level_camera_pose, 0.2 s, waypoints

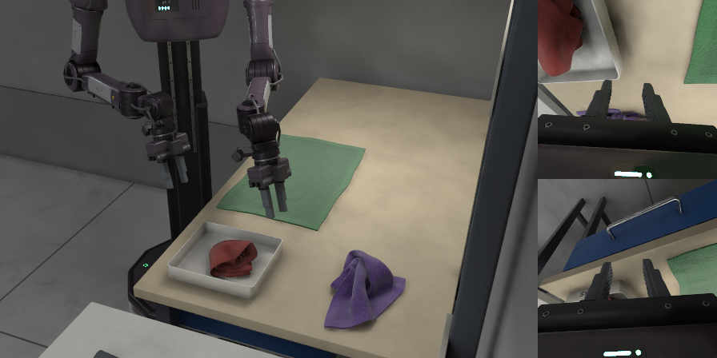R -248 844 1437, 21 94 -27, 67 6 74, 40. L 20 838 1285, 18 93 -32, 63 14 77, 40. Base. Camera 1737, 0 50 86, 100 0 0
R438711609521594473567506574040 L505709571518593468563514577040 B500500500

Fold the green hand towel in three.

R448713610523595478555506583040 L512711577518595475552513584040
